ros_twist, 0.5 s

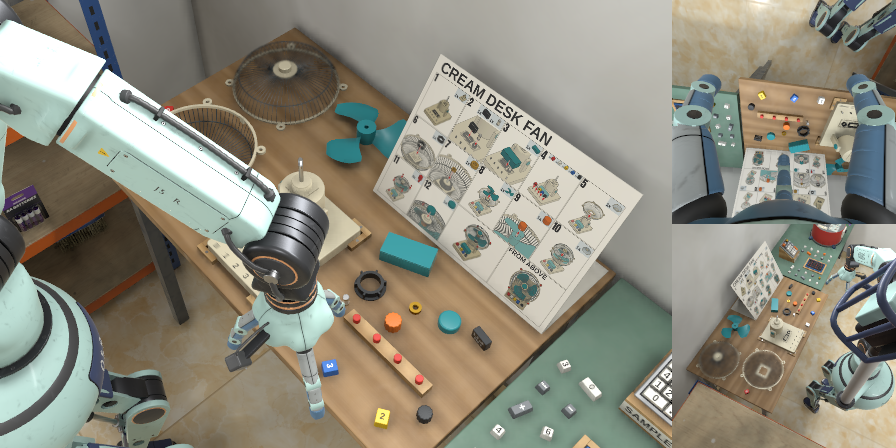R 346 -224 289, 0 0 -100, 0 100 0, 142, tips 0 -82 147, 71 41 147, -71 41 147. Base. Camera 251 -641 1168, 19 55 -81, 94 -33 0

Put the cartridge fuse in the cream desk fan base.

twist: {linear: {x: 0.000, y: 0.000, z: 0.000}, angular: {x: 0.00, y: 0.00, z: 0.00}}
gripper: {position: 0.142}
thumb: {thumb_x: 0.000, thumb_y: 0.000, thumb_z: 0.000}
index: {index_x: 0.000, index_y: 0.000, index_z: 0.000}
middle: {middle_x: 0.000, middle_y: 0.000, middle_z: 0.000}
cmd_vel: {linear: {x: 0.000, y: -0.125}, angular: {z: 0.548}}
